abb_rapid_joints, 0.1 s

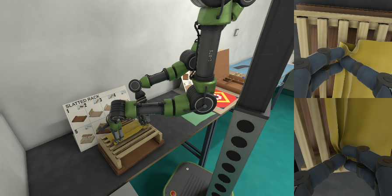R joints -50 29 46 35 -95 60, 362 206 139, 0 -1 -100, 97 -24 0, 0, tips 0 -5 143, 12 8 145, -12 8 145. L joints 36 -10 97 34 -63 121, 405 391 140, 1 0 -100, 97 -24 1, 0, tips 0 5 142, 12 -7 145, -12 -6 144. Torso joints 833. Base. Camera -87 753 734, 53 -68 -51, -80 -60 -2
T_ROB_R: MoveAbsJ [-49.6,29.2,46.1,35.0,-94.9,60.4], vmax, fine, tool0;
T_ROB_R: g_MoveTo 0.0;
T_ROB_R: Set_thumb [0.0,-4.9,142.9];
T_ROB_R: Set_index [11.5,7.8,145.3];
T_ROB_R: Set_middle [-11.5,7.5,145.3];
T_ROB_L: MoveAbsJ [36.2,-9.7,96.6,33.9,-62.7,120.7], vmax, fine, tool0;
T_ROB_L: g_MoveTo 0.0;
T_ROB_L: Set_thumb [0.0,4.9,142.2];
T_ROB_L: Set_index [11.5,-6.7,144.9];
T_ROB_L: Set_middle [-11.5,-6.1,144.3];
Set_torso [833.4];
Set_base [0.0,0.0,0.0];

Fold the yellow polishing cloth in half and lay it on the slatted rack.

T_ROB_R: MoveAbsJ [-52.8,27.4,45.8,36.1,-91.2,61.6], vmax, fine, tool0;
T_ROB_R: Set_thumb [0.0,4.6,138.5];
T_ROB_R: Set_index [11.5,-1.8,141.3];
T_ROB_R: Set_middle [-11.5,-1.4,141.2];
T_ROB_L: MoveAbsJ [41.2,-12.3,95.8,36.4,-62.6,113.9], vmax, fine, tool0;
T_ROB_L: Set_thumb [0.0,-3.9,138.0];
T_ROB_L: Set_index [11.5,2.3,140.9];
T_ROB_L: Set_middle [-11.5,0.8,141.4];
Set_base [0.0,-0.1,0.0];
